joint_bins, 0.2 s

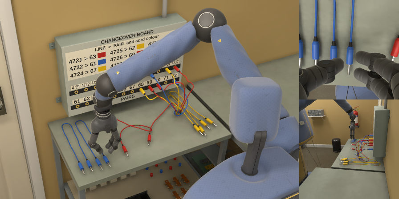R joints 121 1 -129 97 -48 28 -83, 735 126 72, -2 1 -100, -3 -100 -1, 16, tips 0 -20 176, 15 18 178, -15 19 178. Torso joints 596. Base. Camera -484 616 1312, 69 -40 -60, -48 -88 3

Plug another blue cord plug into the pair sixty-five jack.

121 128 126 130 131 118 129 30 128 129 129 128 127 129 128 127 129 128 128 128 128
